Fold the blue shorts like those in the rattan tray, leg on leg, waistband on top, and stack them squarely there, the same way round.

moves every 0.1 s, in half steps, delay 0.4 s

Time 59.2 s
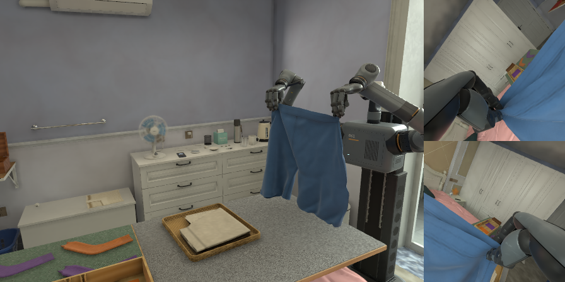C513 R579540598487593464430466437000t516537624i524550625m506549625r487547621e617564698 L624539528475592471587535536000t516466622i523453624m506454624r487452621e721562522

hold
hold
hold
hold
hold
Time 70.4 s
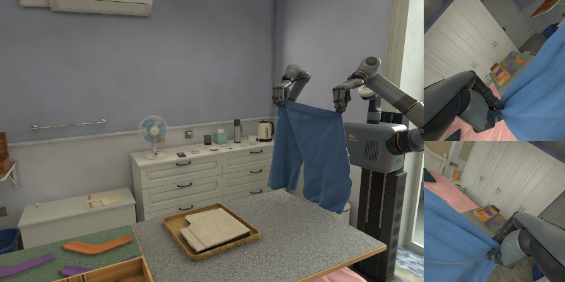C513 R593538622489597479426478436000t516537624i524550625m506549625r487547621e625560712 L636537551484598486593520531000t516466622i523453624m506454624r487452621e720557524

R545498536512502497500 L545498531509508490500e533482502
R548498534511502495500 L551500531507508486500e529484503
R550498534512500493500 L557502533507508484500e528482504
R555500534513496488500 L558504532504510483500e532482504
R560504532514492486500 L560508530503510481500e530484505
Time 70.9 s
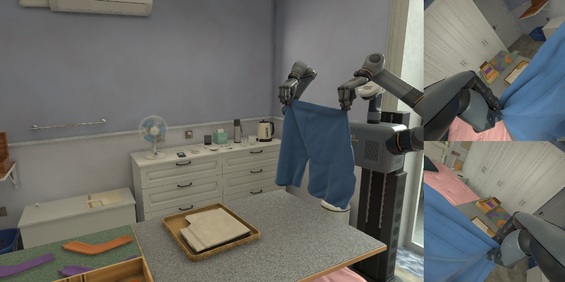C513 R604537633491599488424486437000t516537624i524550625m506549625r487547621e630558719 L647537561490599495596511527000t516466622i523453624m506454624r487452621e727551524

R562508531514490486500 L556512527503510481500e528488504
R561510529514488486500 L548514524503508481500e526488505
R554514526514490486500 L535516516503508481500e515492505
R543516521514490486500 L522522511503508481500
R527520513512490487500 L509532505504508483500
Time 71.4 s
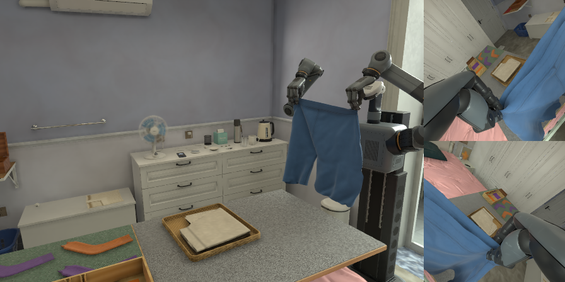C513 R619538643499600499425499434000t516537624i524550625m506549625r487547621e634556722 L662539570504600500598496519000t516466622i523453624m506454624r487452621e736547525

R512528504510492487500 L503546501503508486500
R504544500511492489500 L502558499502506488500
R504556500511494489500 L503564501502506488500
R505564502510494492500 L503566501502506488500
R501568502508494493500 L501566502500506489500
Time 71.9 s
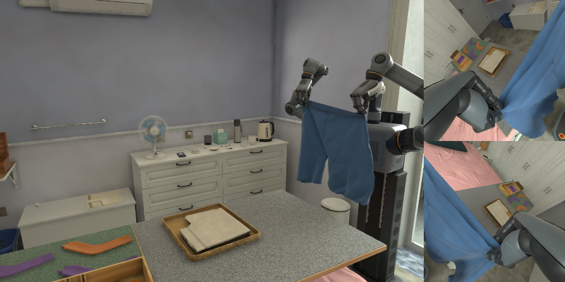C513 R632542649510599511432515428000t516537624i524550625m506549625r487547621e636555724 L671544575520598502597480511000t516466622i523453624m506454624r487452621e739546526

R498568501508494493500 L498562501500504489500
R497566499508494493500 L495560498501504491500
R496564495508494493500 L494558496501504491500e506514493
R493562494507496495500 L491558495499506492500e502510495
R491560495507496495500 L491558495499506492500e497516493
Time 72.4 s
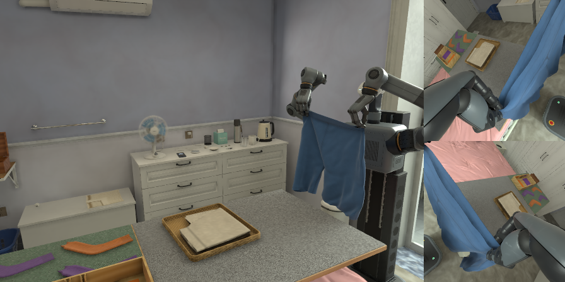C513 R634557650518596521438528426000t516537624i524550625m506549625r487547621e641558731 L672561575530595502595470505000t516466622i523453624m506454624r487452621e741551523

R490560496507494495500 L490558496501504491500e494518491
R487560495505494496500 L489558494501504493500
R486560493505496496500 L489556494500504494500
R489560494505498496500 L490558496
R491562495504498498500 L490558496499500498500
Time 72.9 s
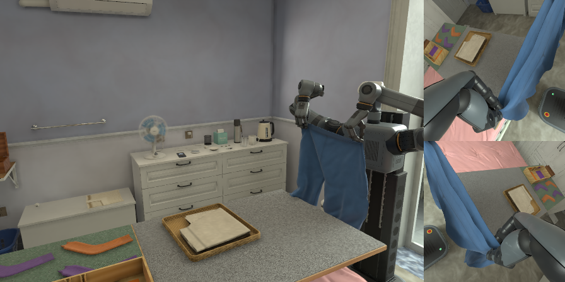C513 R633575649522593529444537426000t516537624i524550625m506549625r487547621e646558735 L670577574538592500592462501000t516466622i524453624m506454624r487452621e741556521

R490560496502498499500 L491558495501500497500
R490558496502500499500 L491556495501500497500e494526491
R491554495502500499500 L491550495499500498500e493526492
R491548495 L491544495
R491546495500500500500 L492542497499500498500
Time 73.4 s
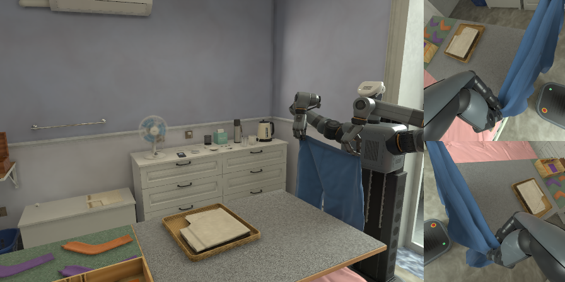C513 R630591647525590535448543426000t516537624i524550625m506549625r487547621e647559735 L667593573543590500590457499000t516466622i524453624m506454624r487452621e739561519

R490544496502500499500e484516498 L494544496
R490546496e477532496 L492544497
R489548494502500499500e464560495 L491544495499500498500
R489548494e449606491 L490540496
R489542494e442652478 L490540496
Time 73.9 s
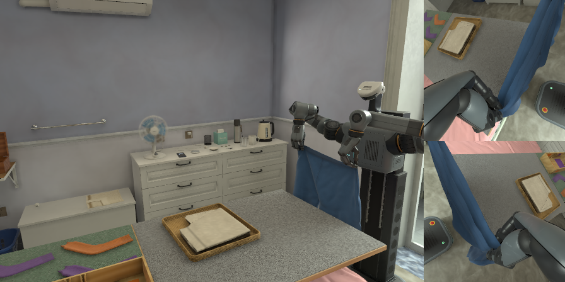C513 R627605646526590536449544426000t516537624i524550625m506549625r487547621e646561735 L665607572545589500589455499000t516466622i524453624m506454624r487452621e737567517

R490534497e457640474 L492532497e497506499
R494526496502498499500e471618466 L496524495e497510499
R497520497503498501500e477642444 L498518494500498500500
R498518496501500502500e490640439 L497520497
R497522497e502578462 L494520496
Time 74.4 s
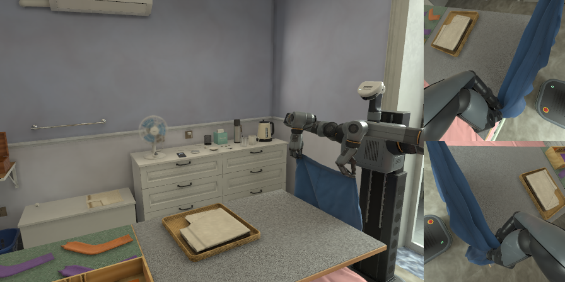C513 R624617644527589537449546427000t516537624i524550625m506549625r487547621e635583733 L663618570546589499589454499000t516466622i524453624m506454624r487452621e736571516

R492532497501502502500 L492528497501498502500
R489544494499504503500e513498516 L489542494499496503500
R486552493497506503500e515476531 L486552493500494504500
R481556490496506502500e513468531 L483554490500494504500
R479558491496506502500e511482521 L480554489500494504500
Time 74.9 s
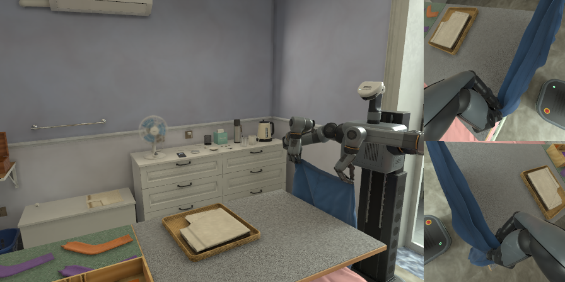C513 R623624644527589537448546427000t516537624i524550625m506549625r487547621e631615722 L661625569547589500589453500000t516466622i524453624m506454624r487452621e735574516

R478556489497506503500e509506507 L480554489500494504500
R480552489495506504500e510516503 L481550490500494504500
R481546490 L483544490500494504500
R484536493496504502500 L486534493
R489526494 L491524493499498503500
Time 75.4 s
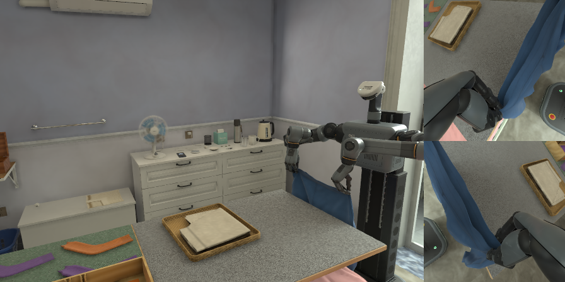C513 R618638642527590534444544430000t516537624i524550625m506549625r487547621e634611728 L656638567544590502590456504000t516466622i524453624m506454624r487452621e733580515

R495514498 L494514496
R497504499
R500500500
hold
hold
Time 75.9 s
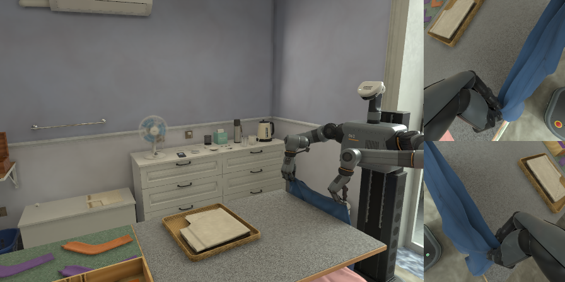C513 R614649639527591531441541431000t516537624i524550625m506549625r487547621e636615728 L652649565541591504591459508000t516466622i524453624m506454624r487452621e731586515

hold
hold
hold
hold
hold
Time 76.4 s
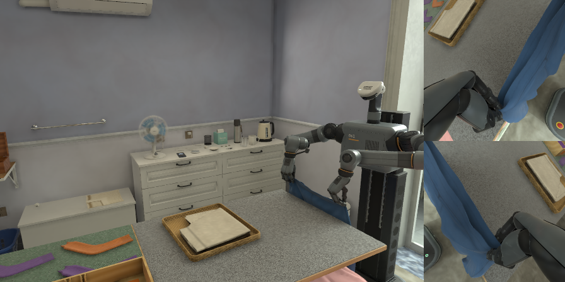C513 R613650639527591530440541431000t516537624i524550625m506549625r487547621e636615728 L652650565541591503591459508000t516466622i524453624m506454624r487452621e731586515

hold
hold
hold
hold
hold
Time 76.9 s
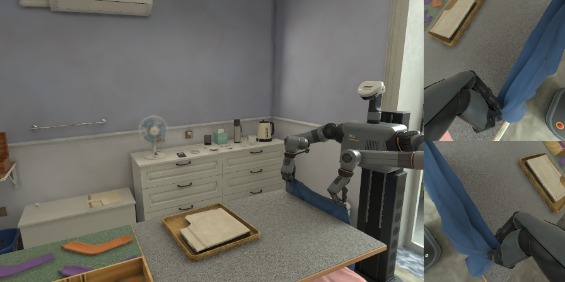C513 R613650639527591530440541431000t516537624i524550625m506549625r487547621e636615728 L652650565541591503591459508000t516466622i524453624m506454624r487452621e731586515

hold
hold
hold
hold
hold
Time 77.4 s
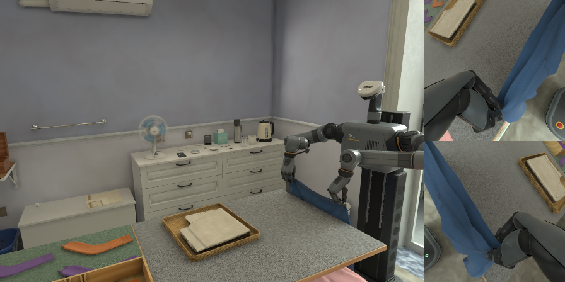C513 R613650639527591530440541431000t516537624i524550625m506549625r487547621e636615728 L652650565541591503591459508000t516466622i524453624m506454624r487452621e731586515

hold
hold
hold
hold
hold
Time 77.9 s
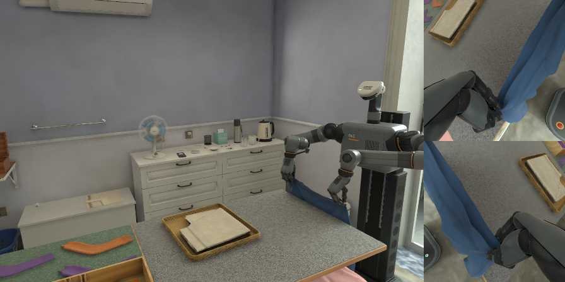C513 R613650639527591530440541431000t516537624i524550625m506549625r487547621e636615728 L652650565541591503591459508000t516466622i524453624m506454624r487452621e731586515

hold
hold
hold
hold
hold
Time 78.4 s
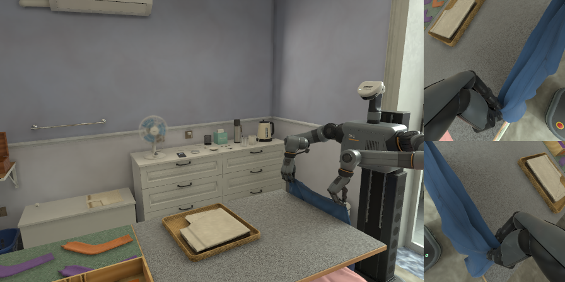C513 R613650639527591530440541431000t516537624i524550625m506549625r487547621e636615728 L652650565541591503591459508000t516466622i524453624m506454624r487452621e731586515

hold
hold
hold
hold
hold
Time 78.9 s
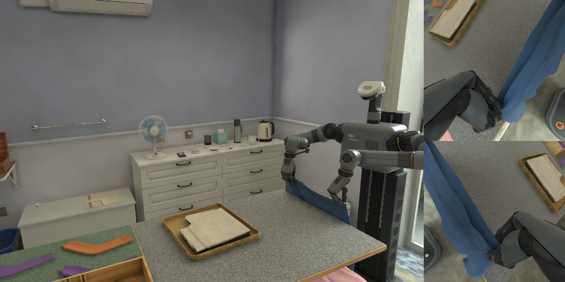C513 R613650639527591530440541431000t516537624i524550625m506549625r487547621e636615728 L652650565541591503591459508000t516466622i524453624m506454624r487452621e731586515

hold
hold
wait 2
L500500500
R497504497499502503500 L497504497501498502500
R490510496 L491510495
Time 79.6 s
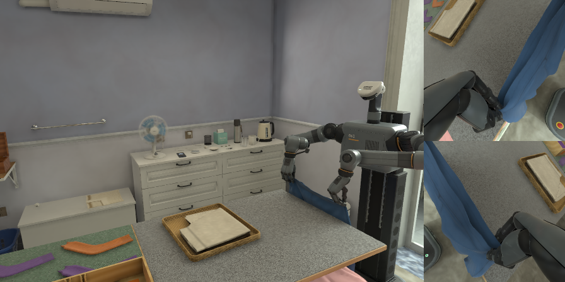C513 R613650639527591530440541431000t516537624i524550625m506549625r487547621e636615728 L652650565541591503591459508000t516466622i524453624m506454624r487452621e731586515

R484516493499502503500 L485518491499496503500
R478522489497504503500 L478524489500496504500
R471526488495506504500 L472528485500496506500
R469528487495506504500 L470528484499496507500
R468528485495504504500 L469528482499494507500
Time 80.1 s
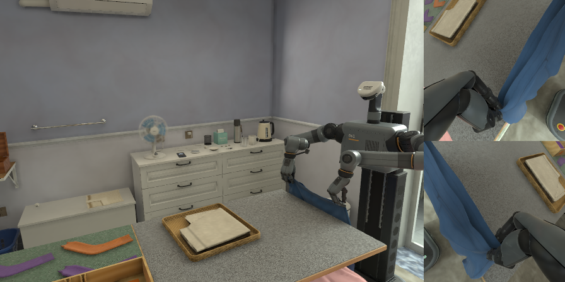C513 R612651638526592530439540431000t516537624i524550625m506549625r487547621e636616727 L651651564540592504591460509000t516466622i524453624m506454624r487452621e731587515

R465526484493504505500 L469526482499494507500
R464520485494506507500 L467522483499494507500
R465516484496506506500 L466516481499494507500
R465512482496504506500 L466512479499494507500
R462510481494504507500 L463510478499496507500
